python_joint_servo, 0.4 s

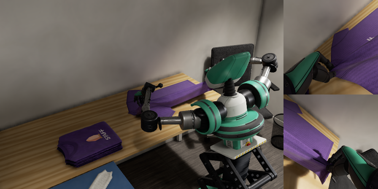R joints -17 120 26 108 82 -41 47, 595 -319 121, 6 0 -100, 100 -1 6, 0, tips 16 36 125, 22 51 126, 2 50 125, -12 47 122, -27 49 110. L joints 107 68 -86 107 66 -65 42, 607 285 123, 6 2 -100, -100 2 -6, 2, tips 17 -34 125, 22 -51 126, 8 -50 126, -12 -47 122, -28 -87 110. Torso joints 145. Base. Camera -885 1182 1209, 74 -44 -50, -53 -85 -4
right.servo_j([-0.291, 2.092, 0.448, 1.890, 1.433, -0.717, 0.822])
right.gripper.move(0.000)
right.move_thumb(0.016, 0.036, 0.125)
right.move_index(0.022, 0.051, 0.126)
right.move_middle(0.002, 0.050, 0.125)
right.move_ring(-0.012, 0.047, 0.122)
right.move_little(-0.027, 0.049, 0.110)
left.servo_j([1.868, 1.192, -1.497, 1.871, 1.145, -1.131, 0.740])
left.gripper.move(0.002)
left.move_thumb(0.017, -0.034, 0.125)
left.move_index(0.022, -0.051, 0.126)
left.move_middle(0.008, -0.050, 0.126)
left.move_ring(-0.012, -0.047, 0.122)
left.move_little(-0.028, -0.087, 0.110)
torso.move(0.145)
base.move(0.000, 0.000, 0.000)

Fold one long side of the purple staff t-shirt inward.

right.servo_j([-0.347, 2.185, 0.543, 1.726, 1.580, -0.708, 0.709])
right.move_thumb(0.020, 0.075, 0.104)
right.move_index(0.018, 0.027, 0.114)
right.move_middle(0.005, 0.039, 0.119)
left.servo_j([1.910, 1.081, -1.446, 1.708, 1.173, -1.158, 0.663])
left.gripper.move(0.000)
left.move_thumb(0.020, -0.073, 0.105)
left.move_index(0.018, -0.028, 0.115)
left.move_middle(0.005, -0.038, 0.119)
left.move_little(-0.028, -0.089, 0.110)
